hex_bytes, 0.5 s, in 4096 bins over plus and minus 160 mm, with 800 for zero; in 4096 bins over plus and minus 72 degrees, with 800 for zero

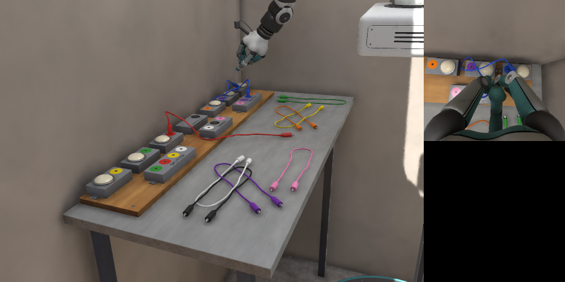R 88 323 1517, -57 78 27, 81 48 33, 22, tips 0 20 115, -5 5 131, 8 11 147, 15 -17 87, -13 -5 147. Base. Camera 473, -2 38 92, 100 5 0

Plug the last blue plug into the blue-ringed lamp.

85C85A7F871A76344ADA58007FE810800800800800800800800800800800800800800800800
